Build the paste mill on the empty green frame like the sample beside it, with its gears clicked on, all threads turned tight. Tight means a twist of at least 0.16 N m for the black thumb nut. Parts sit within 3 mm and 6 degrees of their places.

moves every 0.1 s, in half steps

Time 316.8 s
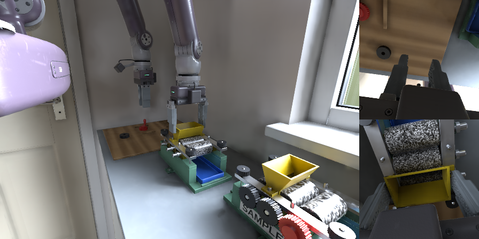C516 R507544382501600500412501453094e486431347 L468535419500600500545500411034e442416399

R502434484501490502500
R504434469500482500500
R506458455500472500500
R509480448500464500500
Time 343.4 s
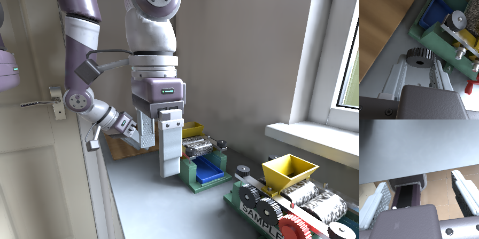C516 R491535318500600501547501412094e472411309 L473560381561572532570469435037e442450362

L523492461512528478500
L525492462511526476500
L526492466508524480500
L525494479506518487500
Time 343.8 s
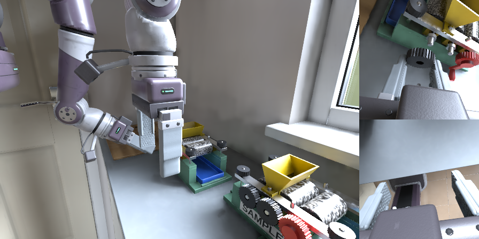C516 R491535318500600501547501412094e472411309 L479558373578558524550466420037e441457358

L522496497502508492500
L513496506
hold
hold
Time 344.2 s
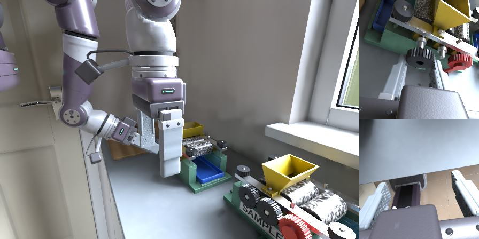C516 R492535318500600501547501412094e472411309 L483558372582554520543465417037e441458359

L497498499
hold
L503500505502498499500
L510504508502496499500
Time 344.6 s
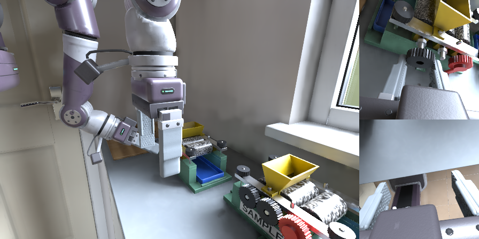C516 R491535318500600501547501412094e472411309 L484558373582554522544466417037e442459359

L514502510
L517498511
L519498511
L523498514
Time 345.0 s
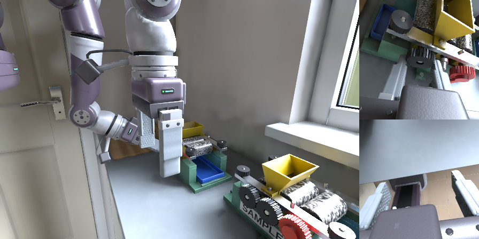C516 R491535318500600501547501412094e472411309 L488558375581554522545466417037e443459361

L522498515
L527498516501498497500
L529498515
hold
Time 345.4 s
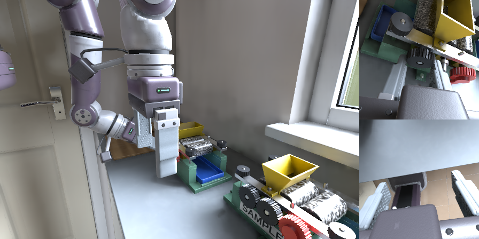C516 R490535317501600501547501412094e472411309 L488558375581554522545466417037e443459363

hold
L526500514
L522500512
L507498503
